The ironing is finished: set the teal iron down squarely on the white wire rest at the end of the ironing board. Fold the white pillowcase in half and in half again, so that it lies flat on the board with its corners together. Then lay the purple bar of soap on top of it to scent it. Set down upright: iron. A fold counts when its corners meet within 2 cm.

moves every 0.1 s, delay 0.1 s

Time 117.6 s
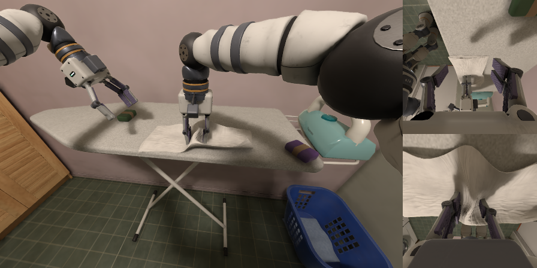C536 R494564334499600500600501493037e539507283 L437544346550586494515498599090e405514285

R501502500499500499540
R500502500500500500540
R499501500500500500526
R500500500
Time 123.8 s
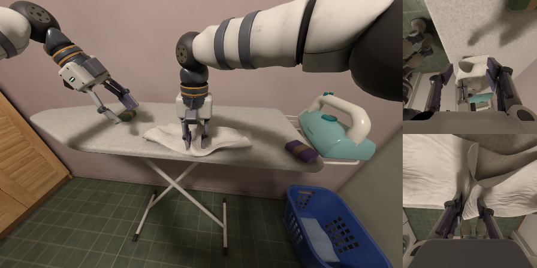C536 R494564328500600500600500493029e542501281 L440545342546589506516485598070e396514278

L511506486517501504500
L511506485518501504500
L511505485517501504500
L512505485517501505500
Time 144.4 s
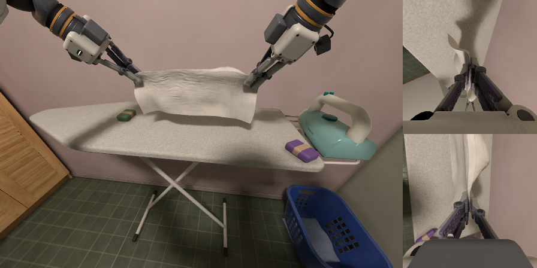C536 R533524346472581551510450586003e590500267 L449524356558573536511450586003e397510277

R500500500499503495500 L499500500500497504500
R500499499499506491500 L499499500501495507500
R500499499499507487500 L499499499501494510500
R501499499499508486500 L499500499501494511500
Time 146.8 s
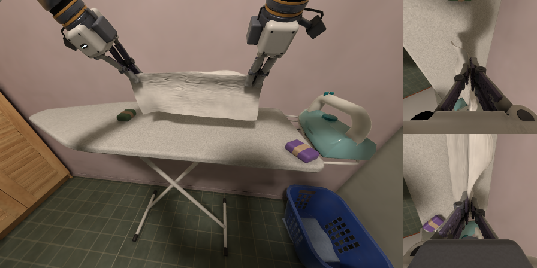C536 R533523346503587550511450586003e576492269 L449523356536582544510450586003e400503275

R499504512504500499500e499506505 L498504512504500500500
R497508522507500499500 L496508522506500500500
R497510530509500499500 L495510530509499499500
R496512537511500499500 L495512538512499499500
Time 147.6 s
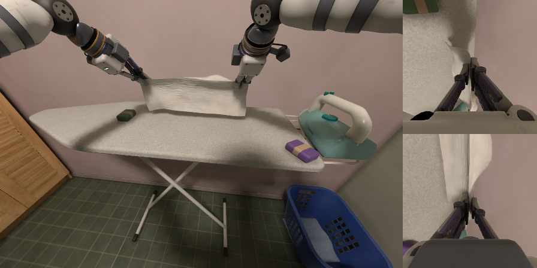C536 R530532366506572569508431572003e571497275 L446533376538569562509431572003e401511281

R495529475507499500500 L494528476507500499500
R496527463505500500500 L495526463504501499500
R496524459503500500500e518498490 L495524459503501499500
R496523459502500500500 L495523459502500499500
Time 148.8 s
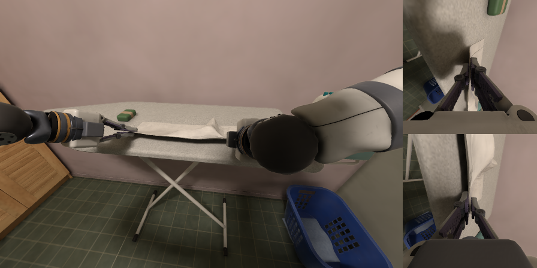C536 R524561326506558581506419558003e581497271 L440561337539556573507419559003e372532246

R500503496
hold
hold
hold
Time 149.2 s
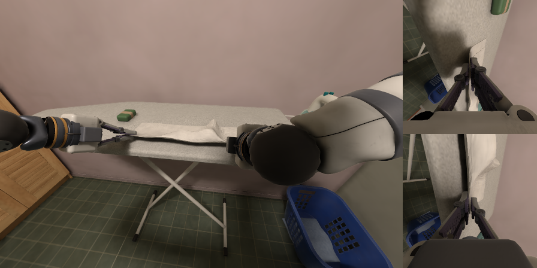C536 R524562325506558581507419558003e580498272 L440562335540556573507419558003e371534244

hold
hold
L499501495
L499501490
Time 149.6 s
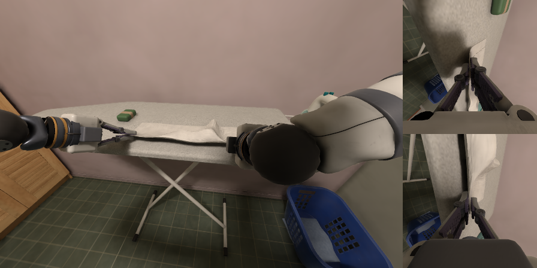C536 R524562325506559581507419558003e580498272 L440562335540556573507419558003e371534244

L499500486
L499500484
L499500486
L499501489
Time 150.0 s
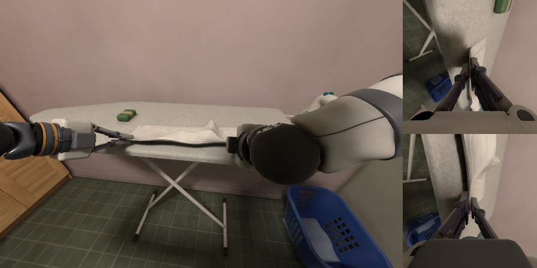C536 R524562325506559581507419558003e581498272 L440562329540555573507419558003e370537240

L500501494
L500500498499500500500
hold
hold
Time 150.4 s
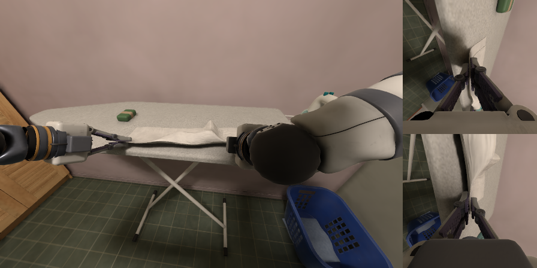C536 R524562325506559581507419558003e581498272 L440562327540556573507419558003e370538237

hold
R500499500500500500524 L500500500500500501525
L500499500
R501498500 L500498499
R501498499 L499498499
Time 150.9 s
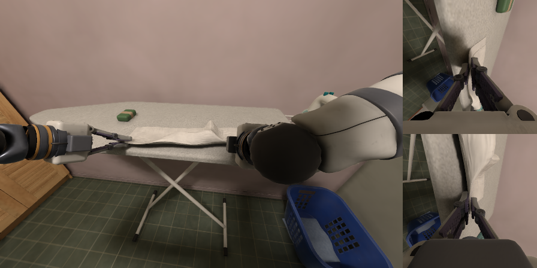C536 R524561325506559581507419558004e581497271 L440562327539556573507419559013e370538238

R500499494 L493499499
R500499487 L486499498
R501499479 L478499497
R502497475 L474497497
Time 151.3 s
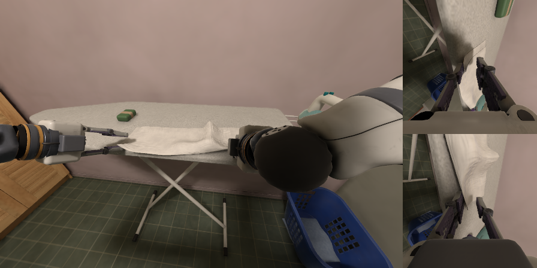C536 R525561321506559581507419558028e581496270 L436561326539556573507419559028e369539235

R502488478e506497494 L477488498
R501479485e511500493 L483479499
R501479493e511501494 L491478500
R501484498e508502496 L496483500
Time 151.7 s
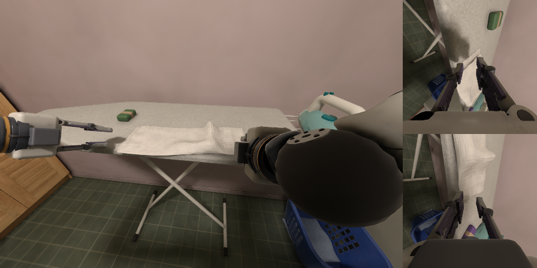C536 R525555313506558581507419558028e583495268 L427555325539556573507419558028e369543230

R500490501e504501499 L499490500
hold
hold
hold
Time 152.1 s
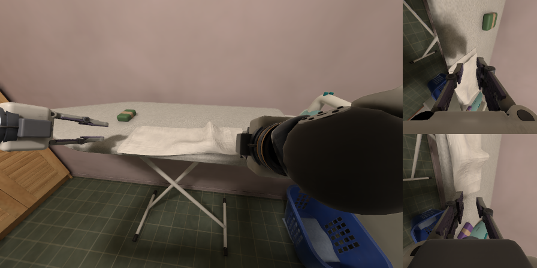C536 R525552313506559581507419558028e585495267 L427552325539556573508419559028e369542231

hold
R500499502497500500537 L502499502498500501537
R499498504495500500500 L504498504496499503500
R498496508491501500500 L507496505493498506500
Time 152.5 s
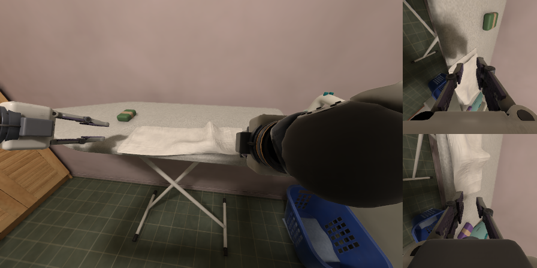C536 R525552313506561579507421560028e586495267 L427552326539558572508420560028e369542231

R497494511488501501500 L510494506490498508500
R495492513485501501500 L513492508487498511500
R495492515483501501500 L515492510485497512500
R495492516482500501500 L516492511485497512500e522462546
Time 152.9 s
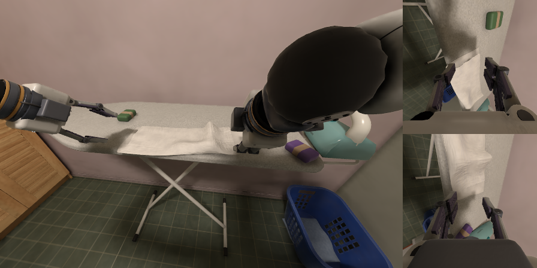C536 R524549318507575566509433574064e585495266 L432549329528573562516432572065e371531243

R495494517482500502500 L515493511485497512500e525468543
R495498519482500502500 L515497511484497510500
R495502521482500502500 L515502513483496507500
R495505522482500502500 L514506514482495505500
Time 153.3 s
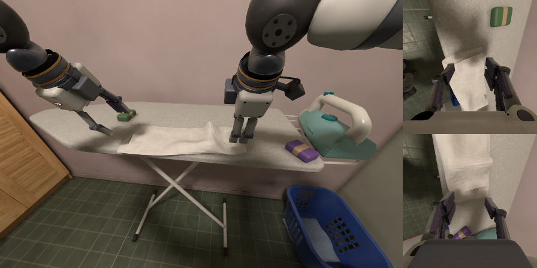C536 R522547326505590543510456589065e580496271 L438547333513589544521454586065e382516262

R496507523482500502500e475516521 L513509514482495504500
R496508523483501502500e471517521 L513509514482495504500
R496508522484501502500e468518519 L512509514483495504500
R497506520486500501500 L511508513485496503500
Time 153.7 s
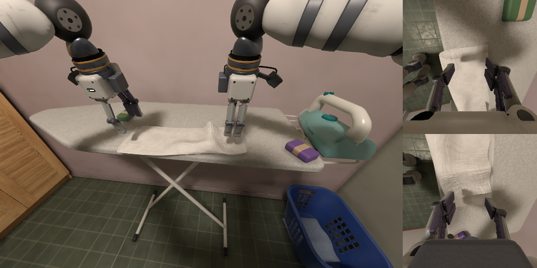C536 R520550335502599517512483598065e570502279 L444550339505598518517481597065e397509276

R497506516489500501500 L509507511487497502500
R498503512492500501500 L507504508491497502500
R499502508495501500500 L505503505495498502500
L502502503498499501500
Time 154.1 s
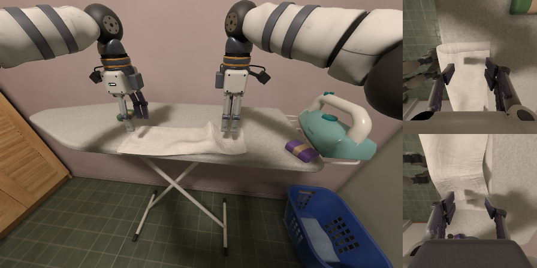C536 R519552341500600500511500599065e555509285 L447553343501600501513499599065e411508286

L500500501
R500500501501500500500
hold
hold
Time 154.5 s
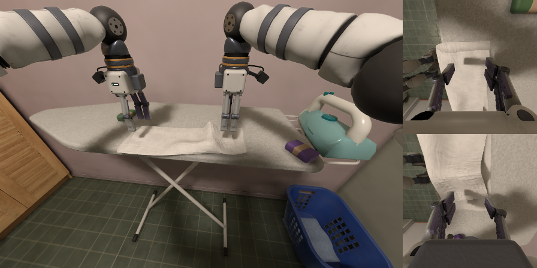C536 R519552341500600500512500599065e552510285 L448553344500600500512500599065e413508287

R499507499 L500506500
R498514497 L500513500
R497520496 L500519500
R497521496 L500520500
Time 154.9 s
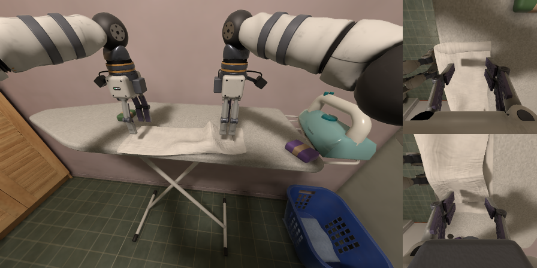C536 R518556341500600500512500599065e554510286 L448557344500600500512500599065e412509287

R498518497 L499517499
R499514499 L499512500
R499510500 L500509500
R500508500 L501507500
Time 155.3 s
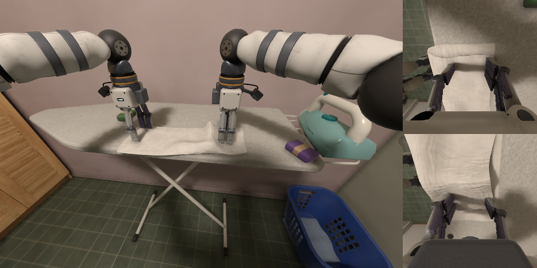C536 R517563340500600500512500599065e557513286 L447563344500600500512500599065e411512287

R500505500 L500504500
hold
hold
R505503500 L498502500
R510503501 L496502500
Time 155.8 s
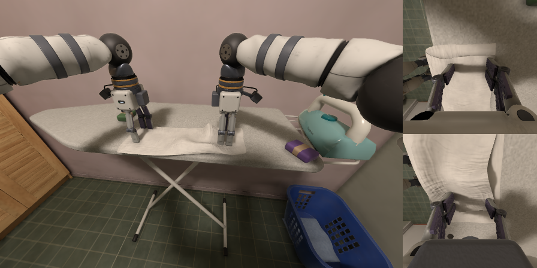C536 R517564340500600500512500599065e558513287 L447564344500600500512500599065e410512287

R514502501 L495502500
R515502501 L494502501
R515503501 L494502501
R515503501e513504499 L494502501500500501500
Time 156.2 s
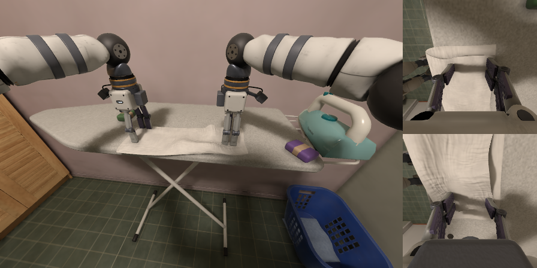C536 R521564340499600500512500599065e561513286 L446564344501600500512500599065e410512287

R514502501 L494502500
R513502502 L494502500e497504501
R509503501
hold
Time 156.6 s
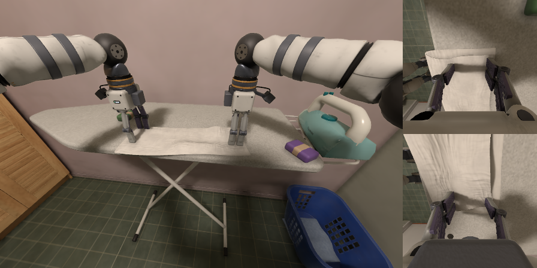C536 R526564340499600500512500599065e565514286 L444564344500600500512500599065e408513287

hold
hold
R503502501500502499500 L496502501
R504502501500504499500 L494501501
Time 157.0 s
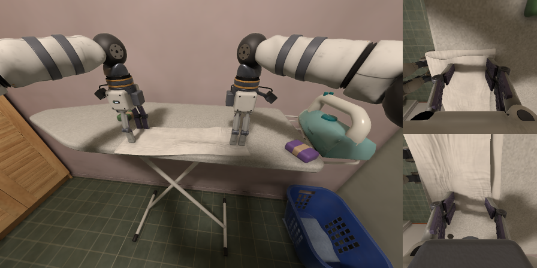C536 R527564340499600500512500599065e566514286 L444564344500600500512500599065e408513287

R505503501500507499500 L494496501
R506501502501509499500 L495491501
R505491502 L498486500
R503480501500503499500 L500484500
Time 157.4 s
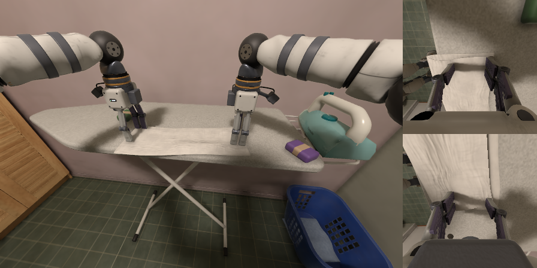C536 R528564340500600500521500598065e567513285 L442562344500600500512500599065e408513286

R500477500 L500485500
R499484499500500500500 L500488500
R500492500 L501493500
hold
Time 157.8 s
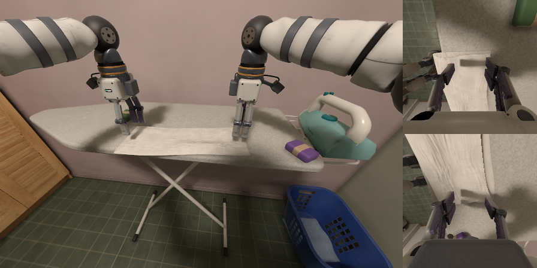C536 R529556340500600500524500597065e565510284 L442556344500600500512500599065e409510286

hold
hold
R499499499501498499471 L499500500501501500485
R497498498501495499500 L499500500503503501500
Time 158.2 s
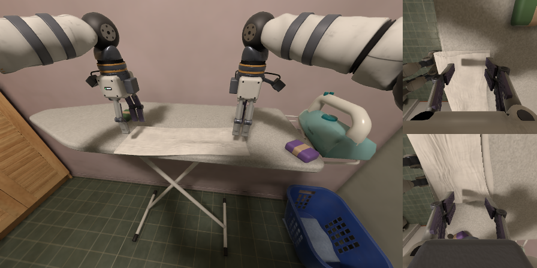C536 R529556340500600500523500597065e564509284 L442556344500600500512500599065e410510286

R495496496502490499500 L498500500505505502500
R493495495503487498500 L497499500506507502500
R492493494505485498500e505496498 L497499499506508502500
R490493494505482498500 L497499499507509503500
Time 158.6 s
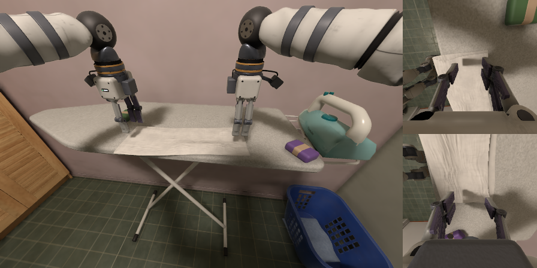C536 R526554339503600504509495600065e565508283 L441555344498600508520493598050e407509284

R490493494505481497500 L497499499509510503500
R490493493505481497500 L497498499510511503500
R490492492505482497500 L496498499509511503500
R490492493504482498500 L497498500509511503500e486505491
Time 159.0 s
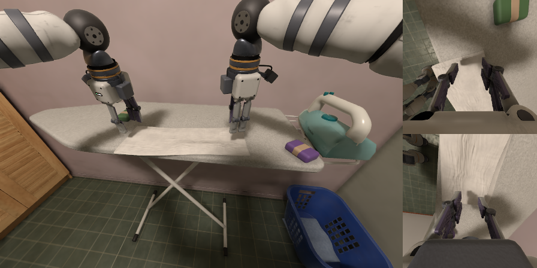C536 R522551336504599513481488597036e567505282 L440555343495598521535482592050e401509280

R490492494504481498500 L497499500509510503500
R490493494505481497500 L497499500509510503500
R490493493505481497500 L497498499510511504500
R489493492505482497500 L497498499510511504500
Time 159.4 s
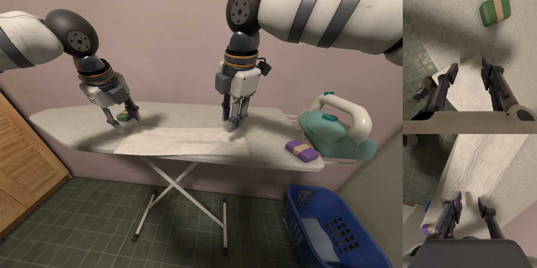C536 R518547333504598521455483587036e568502280 L439554343495594535550472582050e396510276

R488495493505482496500e501498499 L497498500509511503500
R487497494505482495500e499500500 L497499500509511503500
R486499494505482494500 L497499499509511503500
R485500493505483494500 L496499499509511503500
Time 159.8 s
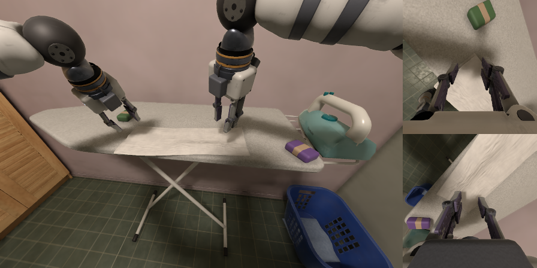C536 R513545330503595530432480571036e568501279 L437553343497587548564464568050e390512271

R485500494506483494500 L497497499510511503500
R486501494505483493500 L497499499510511503500
R487501494505483493500 L497499499509511503500
R486501494506482493500 L497498500509511503500
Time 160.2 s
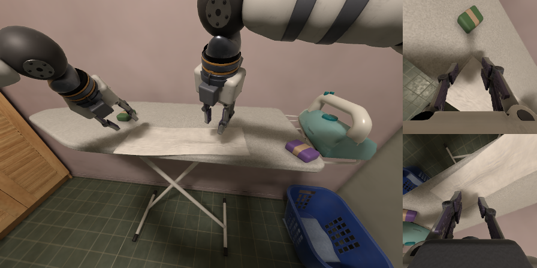C536 R507545328504592538415483550036e566499278 L436552342503580560575459551050e384515265

R486501495506482494500e497500501 L497498499510511504500
R486500495505483494500e498501501 L497498499510511504500
R487500494505483493500e496499500 L497499499509511503500
R487500494506483493500e496497499 L497499500509510503500
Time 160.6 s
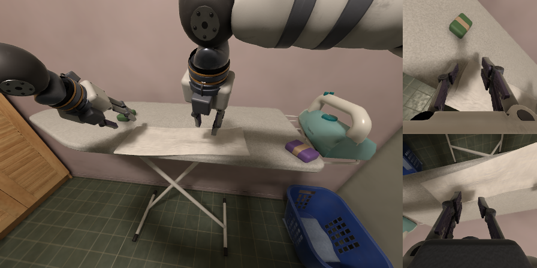C536 R501546325502589546404489526036e564498278 L435551342509571570584457532050e379520259

R486500494506483494500e497499500 L497498499510510503500
R486500495505483494500 L498498499510511503500
R486502495505482493500 L497499499509511503500
R486500494506482493500 L496497499509511502500
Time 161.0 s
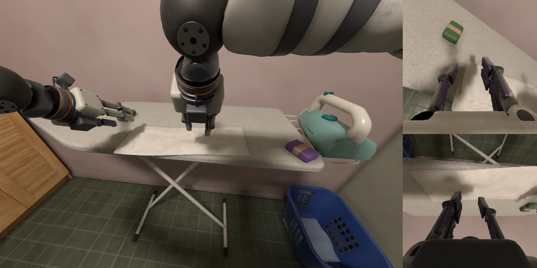C536 R495546323498584554400498500036e562498278 L434551342518561577590458513050e375525253

R487500494506483494500 L496498498509511502500
R487500494505483494500 L495498498508511501500
R486501494505482493500 L493500498502508496500
R485501494506482493500e497502502 L491501498496504490500
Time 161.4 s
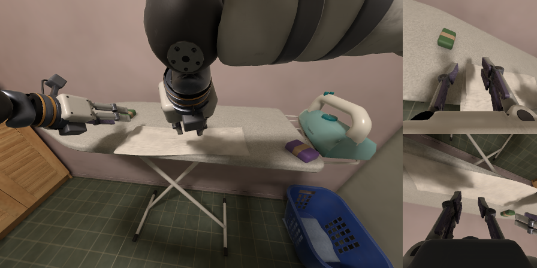C536 R489546321492580559404509475036e561496277 L432550341529552580591459494050e372531246

R485501494506483494500 L491502497493501488500
R485501494506483494500 L491502497492500488500
R485501494506483493500 L492501498491500488500
R485501493506483492500 L492501498491500488500
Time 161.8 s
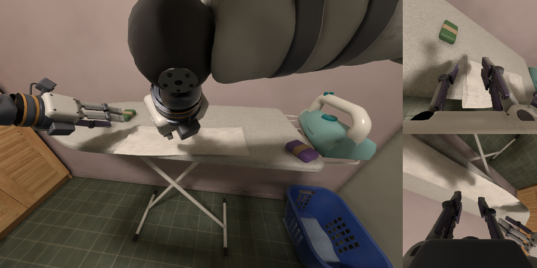C536 R483546318484576563414521453036e560497278 L428551340540554574583444497050e370534242

R484503493507484492500 L492501498491500488500
R484505494508485491500e489500501 L492502498491500488500
R484506494509486490500e488500501 L492501498490500488500
R484506494509486490500e486499500 L492501498491500488500
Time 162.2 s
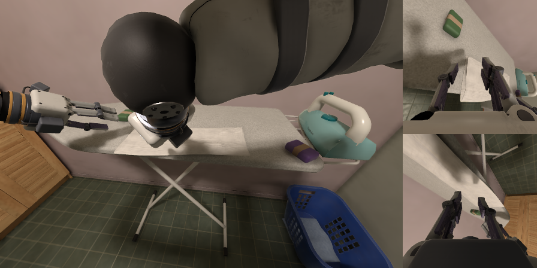C536 R476548316479571567431537438036e556496278 L425551339550556567571430505050e370535241

R485506494510486491500e486499499 L492501498491500488500
R485506495510487491500 L492502498491499488500
R485507495510487490500 L492502498491500489500
R485506494510487490500 L492501497491500489500
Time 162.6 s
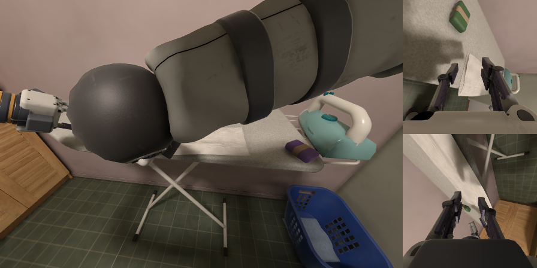C536 R470550313475565572450555433036e550495277 L422552338559555559558420516050e370535240

R485507494510486490500 L493503497490501489500
R485506494509486490500 L493503497490501489500
R485506494509486490500e488501499 L494504497490502489500
R485506494510486490500 L494504496491502489500
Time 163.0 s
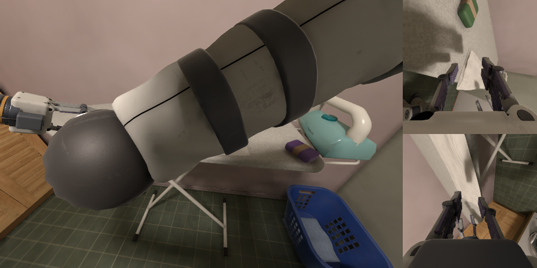C536 R463553311470558575473571434036e543494276 L418553337569552551545415527050e370535242

R485507494510487490500 L495504497492502490500
R485507494510487490500 L496503497492502491500
R486506495508488491500 L497503497492503492500
R489505496507490493500 L497503498494502493500
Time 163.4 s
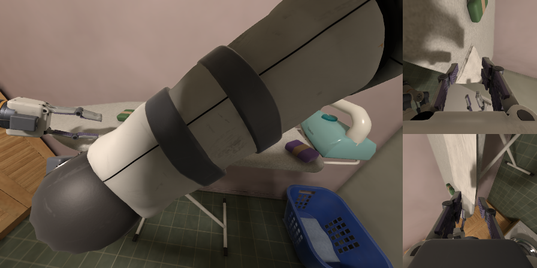C536 R457556308463552577497582443036e537494275 L417554336577547542533413536050e371534244

R491503497505493495500 L497503499495501495500
R494502497503495497500 L498501499497501497500
R497501499e499502501 L499500499498501498500
R500501500501499499500e501502502
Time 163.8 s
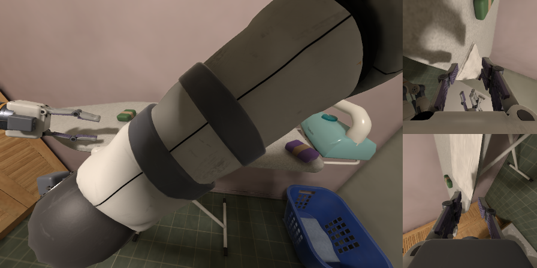C536 R454557307459550576508585448036e534494273 L415555335581544538528413541050e371534246

R500500500
R500500500500500500500
hold
R499502502
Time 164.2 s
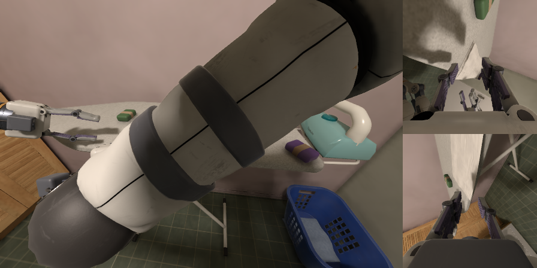C536 R454557307459550577508585449036e534494274 L415555335582544537528413541050e371534246

R496504505502499500500
R492508509504499500500
R488512512506499500500
R487513515506499500500
